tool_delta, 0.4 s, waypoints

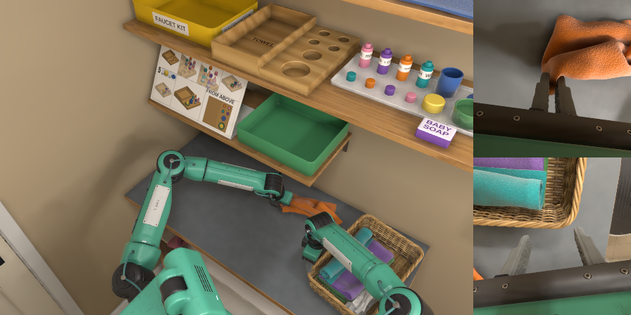R 219 1229 700, -1 100 -1, -54 -1 -84, 60. L 142 1298 1007, 24 92 31, 87 -6 -49, 9. Base. Camera 1362, -3 71 70, 100 4 0

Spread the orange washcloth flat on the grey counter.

R500500500 L480441477501493490496 B500500500
